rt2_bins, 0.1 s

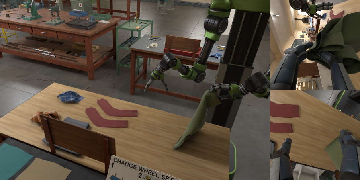R 426 -506 1072, 0 0 -100, -46 89 0, 126, tips 0 -75 146, 12 74 146, -12 74 147. L 537 -155 1212, 12 -98 -18, -3 18 -98, 0, tips 0 3 144, 12 -13 147, -12 -11 148. Base. Camera 1629 -214 1832, -80 -30 -53, -37 93 3

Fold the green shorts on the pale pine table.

0 128 128 128 128 128 128 0 128 128 128 128 128 128 128 128 128 130 121 137 127 128 128 255 128 128 128 128 128 128 128 128 128 128 128 128
